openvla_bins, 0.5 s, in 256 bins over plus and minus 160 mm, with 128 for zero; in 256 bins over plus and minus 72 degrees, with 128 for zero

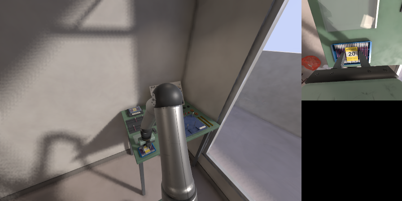R -31 357 751, -1 85 52, 90 -22 37, 43. Base. Camera 719, 0 -85 -53

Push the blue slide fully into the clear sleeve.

123 115 116 128 112 118 190 128 128 128
